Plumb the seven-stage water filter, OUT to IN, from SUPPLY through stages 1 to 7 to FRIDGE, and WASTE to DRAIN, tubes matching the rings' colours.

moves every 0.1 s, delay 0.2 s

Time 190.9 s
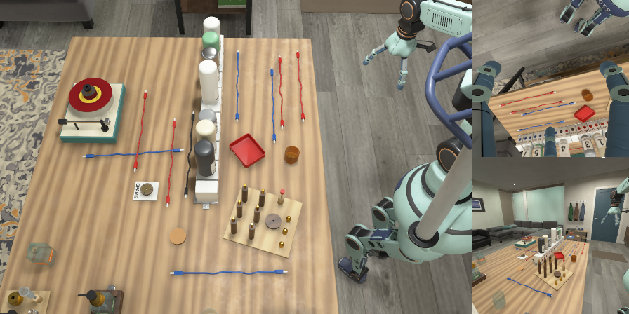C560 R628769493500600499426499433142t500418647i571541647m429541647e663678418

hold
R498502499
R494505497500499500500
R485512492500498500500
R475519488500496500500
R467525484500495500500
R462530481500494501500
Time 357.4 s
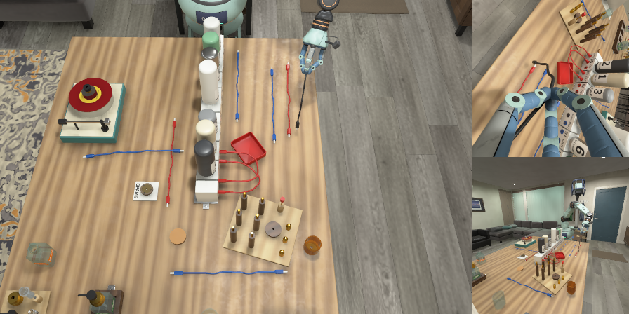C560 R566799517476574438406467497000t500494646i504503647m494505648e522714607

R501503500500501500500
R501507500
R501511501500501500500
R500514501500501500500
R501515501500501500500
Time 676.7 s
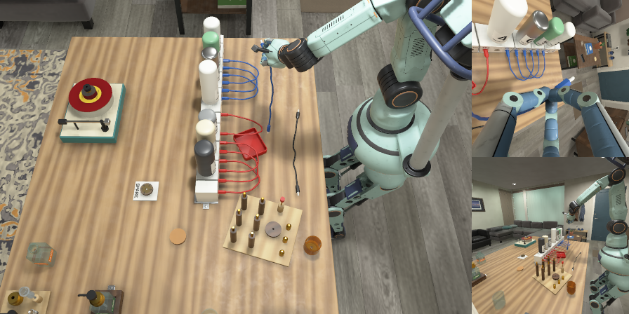C560 R526770510466567567562462569000t500493646i504502641m493506646e619679476

B495491500
B496491500
B497492500
B497493500
B497494500
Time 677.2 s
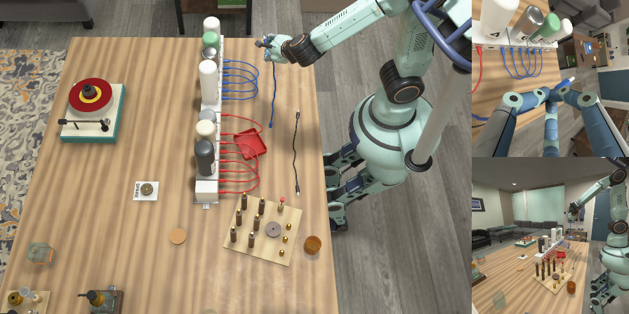C560 R528769515466567567562462569000t500493646i504502641m493506646e621679481

B498495500
B498496500
B498497500
B499498500
hold
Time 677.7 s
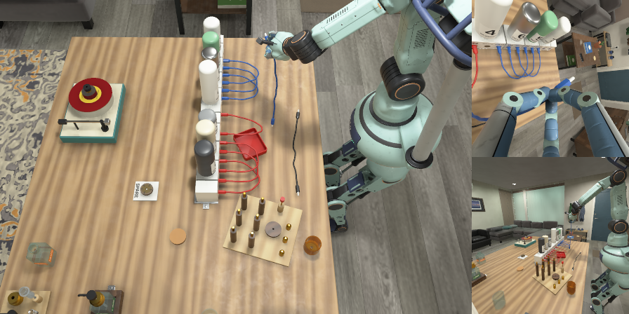C560 R530770517466567567562462569000t500493646i504502641m493506646e622679484

B500499500
B499498500
B499497501
B498496501
B498495500
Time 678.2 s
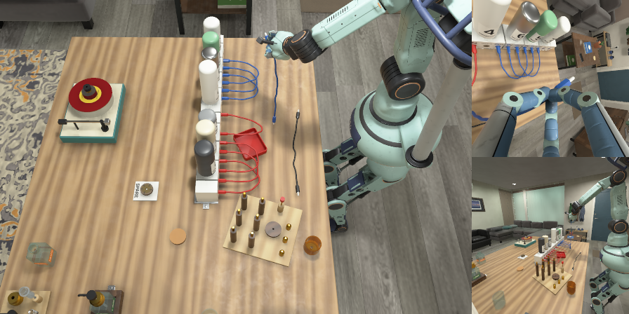C560 R530770518467567567562462569000t500493646i504502641m493506646e623679485

B497494500
B497493500
B496492500
B496491500
B496491500
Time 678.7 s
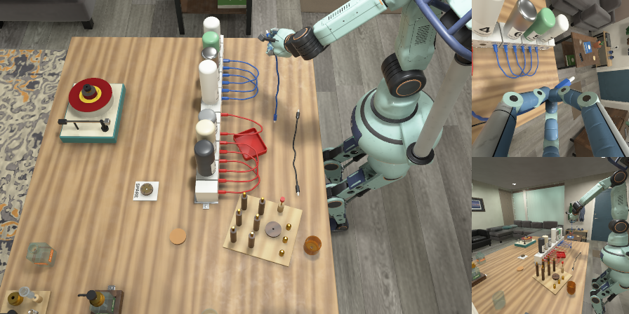C560 R531770521466567567562462569000t500493646i504502641m493506646e624679488

B496491500
B495491500
B495490500
B496490500
B496491500
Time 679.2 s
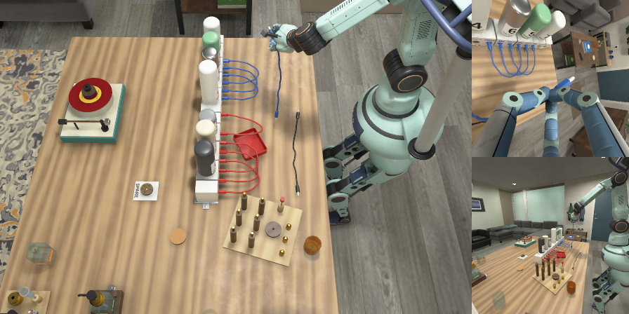C560 R534770526466567567562462569000t500493646i504502641m493506646e627679492

B496492500
B496492500
B497492500
B497493500
B497494501
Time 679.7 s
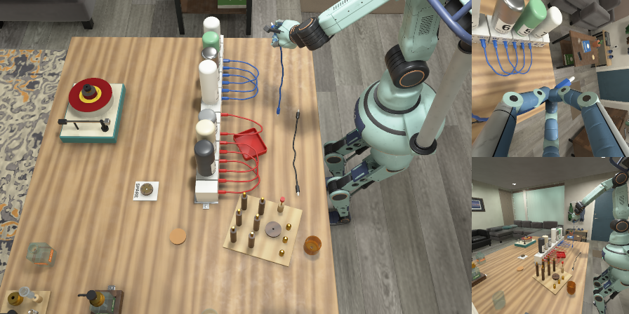C560 R536769531466567567562462569000t500493646i504502641m493506646e629679497

B498496501
B498497500
B499497499
hold
hold
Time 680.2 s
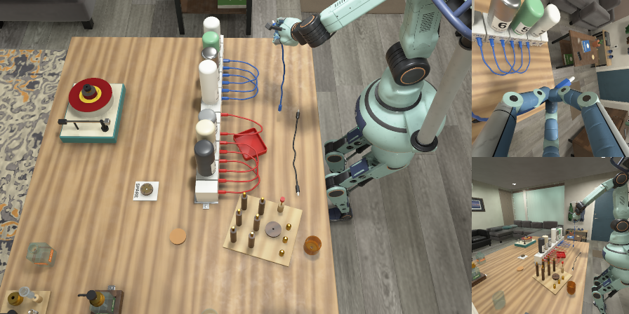C560 R537770533466567567562462569000t500493646i504502641m493506646e630679500

B499499501
B499498501
B498496500
B498495500
B497494500
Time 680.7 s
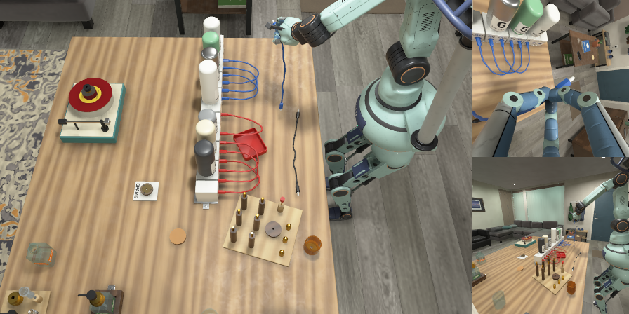C560 R538769534466567567562462569000t500493646i504502641m493506646e630679501

B497494500
B496493500
B496492500
B496491500
B496491500
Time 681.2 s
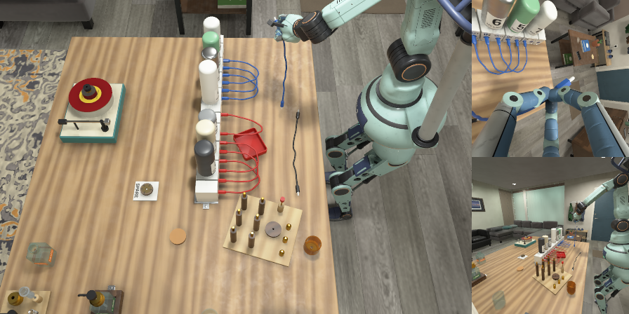C560 R539770538466567567562462569000t500493646i504502641m493506646e632679504

B496491500
B496490500
B496490500
B496491500
B496492500
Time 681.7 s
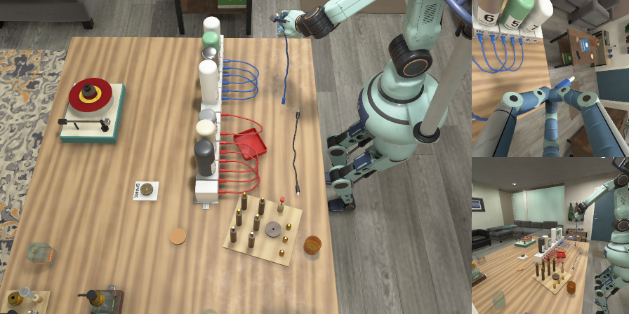C560 R541770543466567567562462569000t500493646i504502641m493506646e634679509

B496492500
B496492501
B497493501
B497494500
B498495500
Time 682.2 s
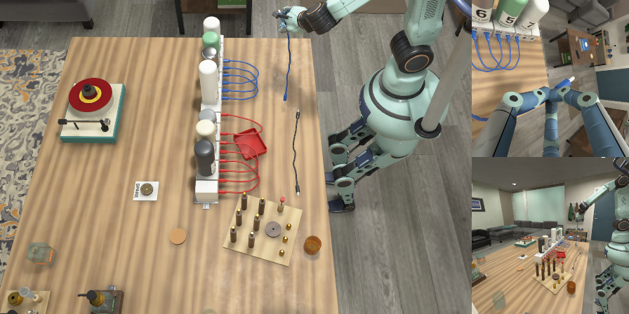C560 R544770547466567566562462569000t500493646i504502641m493506646e636679514

B498497500
B499498500
hold
B500499500
B499498500
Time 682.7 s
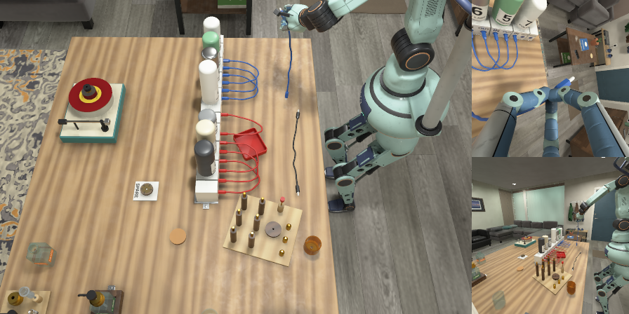C560 R545769549466567566562462569000t500493646i504502641m493506646e638679516

B498497500
B498495500
B497493500
B496492500
B496492500
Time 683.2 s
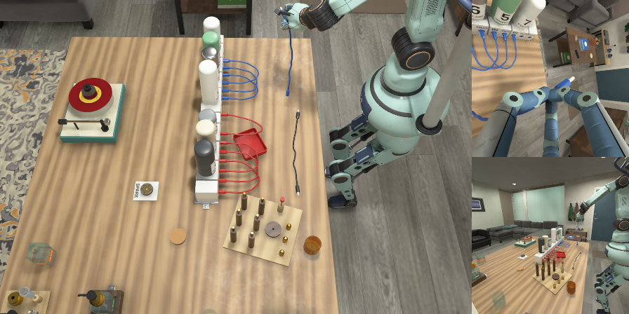C560 R545769551466567567562462569000t500493646i504502641m493506646e638679518

B496491500
B496491500
B496491500
B496492500
B496492500
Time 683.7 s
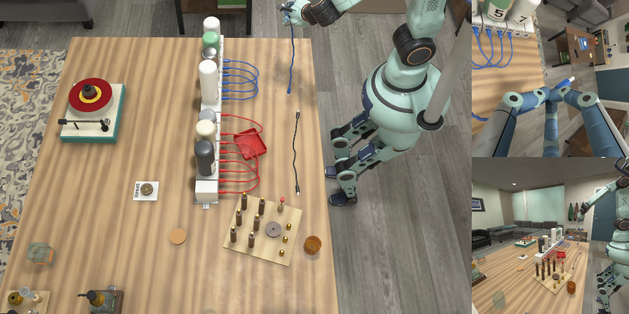C560 R547770556466567566562462569000t500493646i504502641m493506646e640679522

B497493500
B498494500
B498496500
B498497500
hold
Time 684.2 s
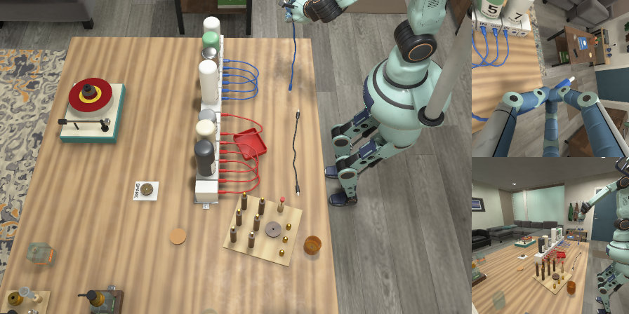C560 R549770560466567566562462569000t500493646i504502641m493506646e642679526

hold
hold
hold
hold
hold
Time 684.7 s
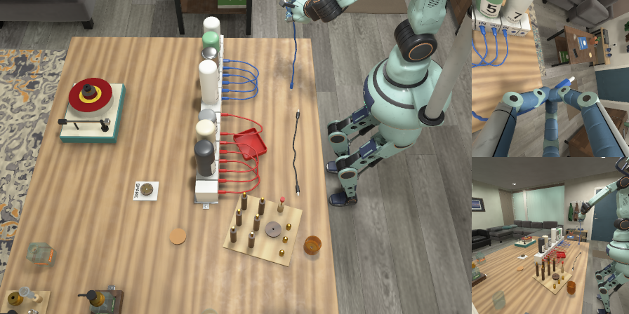C560 R549770560466567566562462569000t500493646i504502641m493506646e643679527

hold
R499501500500500498500
R498502501500501496500
R496503502500502493500
R494504503500503489500
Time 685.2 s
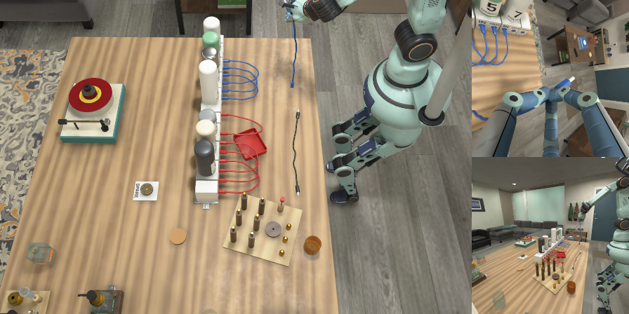C560 R549770560468567567561461569000t500493646i504502641m493506646e642679527

R493506504500504485500
R491508505498505482500
R490508505496506481500
R490509506495505481500
R491509506496503484500
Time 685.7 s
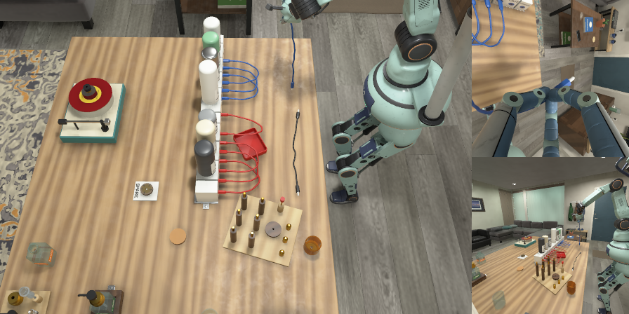C560 R546773562491574567554447566000t500493646i504502641m493506646e629682526

R492509507498501487500
R495509507502497492500
R498509508507493497500
R500510508512488503500
R501511508515485507500
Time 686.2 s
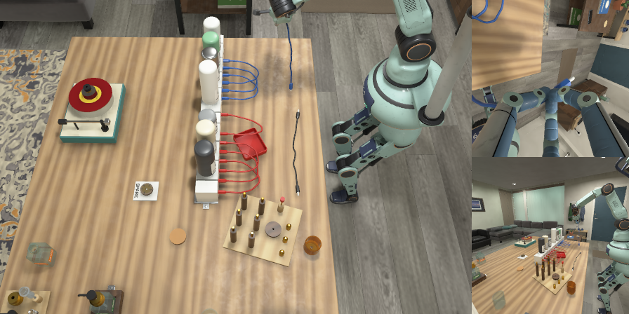C560 R543778566510575565541437566000t500493646i504502641m493506646e614688527

R500512507515484510500
R498513506513483512500
R493516503508485514500
R488519500503487515500
R483518495498492514500
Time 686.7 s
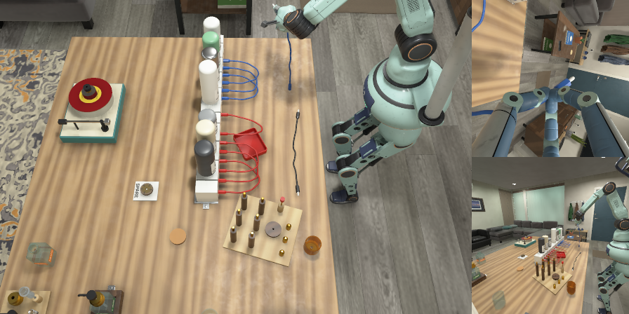C560 R541784570479556580535427559000t500493646i504502641m493506646e616687525

R480515491493496513500
R479510487489502511500
R481506486487507509500
R483503487487508507500
R485504491488506506500
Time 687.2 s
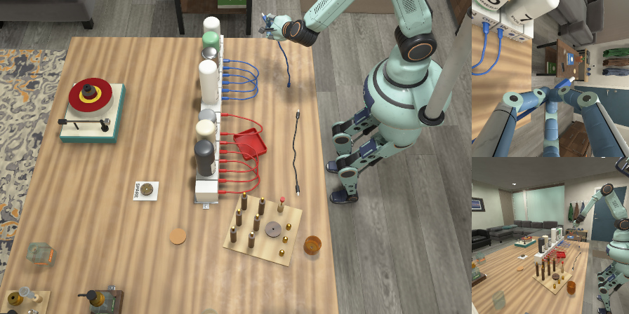C560 R531792566461556573547444568000t500493646i504502641m493506646e612690525

R486508496491501505500
R488513503495495505500
R490517510500489505500
R491521516504485505500
R492524518505482505500
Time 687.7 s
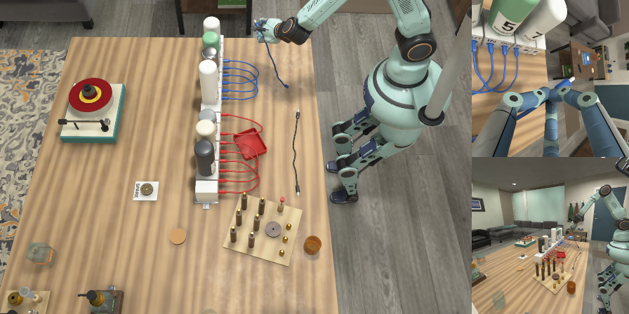C560 R523797563456562565553460575000t500493646i504502641m493506646e608691526

R493525519505480505500
R493525520505480506500
R492525520505480506500
R492526520503480505500
R492526520501481503500
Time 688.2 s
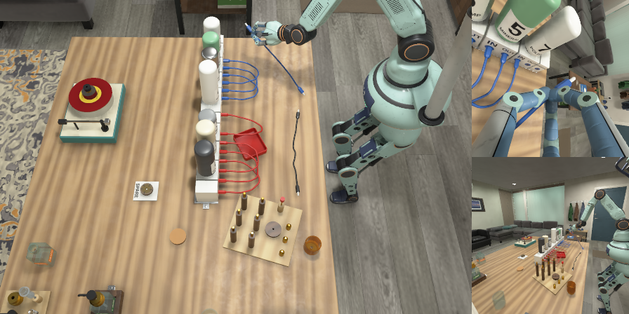C560 R518810573431552551530457585000t500493646i504502641m493506646e600698534

R491525520499482499500
R491525521498483495500
R491525522498483491500
R490524521497484488500
R490524521497484486500
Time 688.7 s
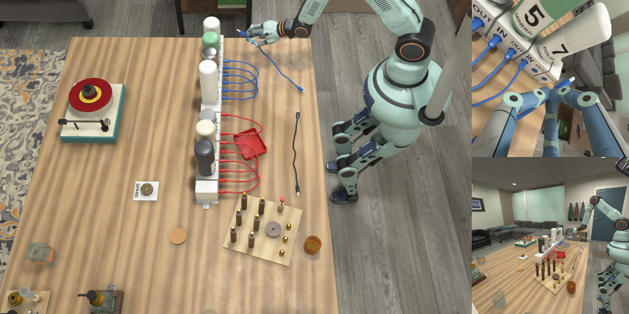C560 R513824584419553524500458591000t500493646i504502641m493506646e592708551

R490524522498484486500
R490524521500485486500
R491524520500486486500
R492524517500488489500
R493524514501491491500
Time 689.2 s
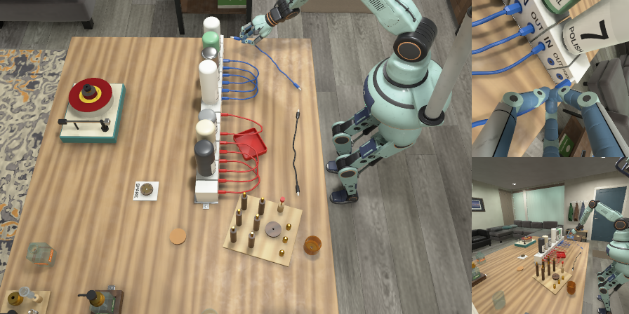C560 R508838595431573500464466587000t500493646i504502641m492506646e590718565

R495522509501494494500
R496520506501497497500
R497516503500499499500
R498513502
R499509501
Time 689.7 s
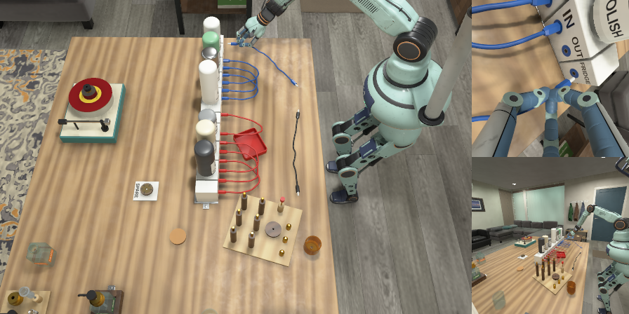C560 R505850600441581493450470581000t500493646i504502641m492506646e585730571

R499504501
hold
R500501500
hold
hold
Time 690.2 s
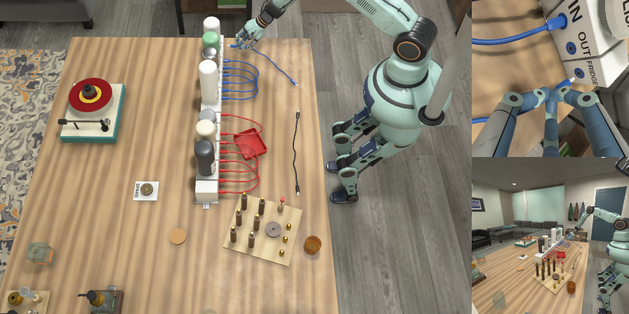C560 R504853601441581493450470581000t500493646i504502641m492506646e584734573

hold
R498499499500499499500
R497498499
R496498499500499500500
R495498499500499500500
R495498499500498500500
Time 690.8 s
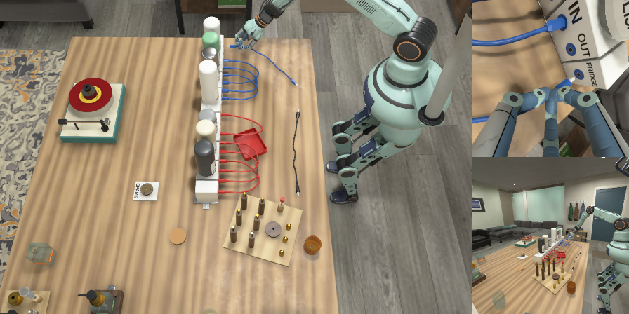C560 R504853601442581493449471581000t500493646i504502641m492506646e584734572

R496498499
R497500500
R496502501
R495504502
R495504502
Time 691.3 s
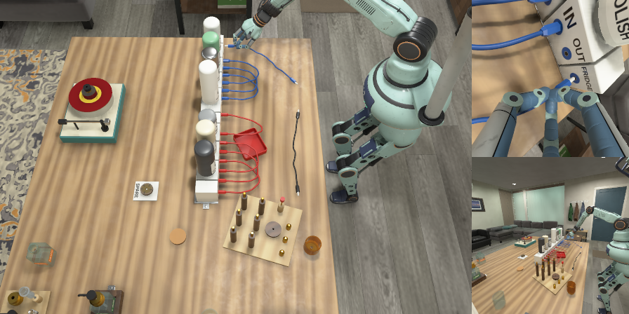C560 R501853600442581491447471580000t500493646i504502641m492506646e583735572

R496502501
R495499500
R495498499500500502500
R496499499500500506500
R497500499499500511500
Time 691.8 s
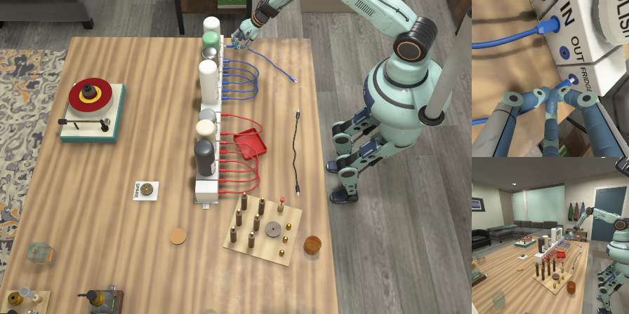C560 R499854601442581491448471580000t500493646i504501641m492506646e582738572

R496501500498500513500
R495500501498500512500
R493499502
R492500501
R491500500m516490488
